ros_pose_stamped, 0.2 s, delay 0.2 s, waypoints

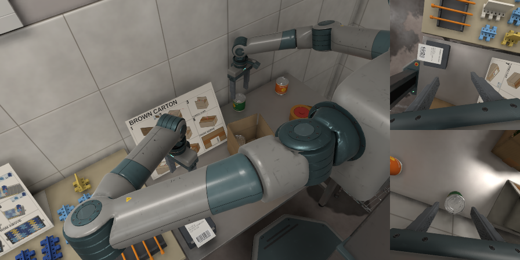R 722 -103 118, 0 0 -100, -22 98 0, 88. L 384 403 243, 0 0 -100, 94 35 0, 88. Base. Camera -115 560 1077, 59 -27 -76, -52 -85 -10
right_pose: {position: {x: 0.7220, y: -0.1033, z: 0.1180}, orientation: {x: -0.109, y: 0.994, z: 0.002, w: 0.000}}
right_gripper: {position: 0.0879}
left_pose: {position: {x: 0.3837, y: 0.4032, z: 0.2432}, orientation: {x: 0.572, y: 0.820, z: 0.001, w: 0.001}}
left_gripper: {position: 0.0879}
base: {forward: 0.0000, left: 0.0000, turn_left: 0.000}

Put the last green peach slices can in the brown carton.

right_pose: {position: {x: 0.7222, y: -0.1041, z: 0.1005}, orientation: {x: -0.117, y: 0.993, z: 0.002, w: 0.002}}
left_pose: {position: {x: 0.3837, y: 0.4030, z: 0.2431}, orientation: {x: 0.572, y: 0.820, z: 0.001, w: 0.001}}
base: {forward: 0.0000, left: 0.0001, turn_left: 0.000}
